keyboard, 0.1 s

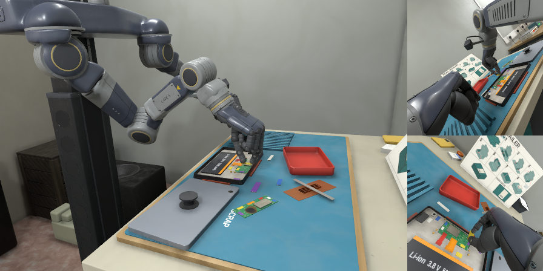R 97 252 644, 0 100 0, 92 0 -38, 1, tips 15 34 124, 16 56 126, 7 44 67, -10 42 59, -21 41 53. L 70 215 848, 32 79 -53, -41 61 68, 0, tips 21 -44 80, 17 -47 124, 6 -44 75, -10 -40 66, -22 -39 60. Base. Camera 1140, -1 28 96, 100 5 0

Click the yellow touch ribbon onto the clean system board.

R> a10 f1 w5 e2 x1 middle 1 0 -1 little 0 0 -1
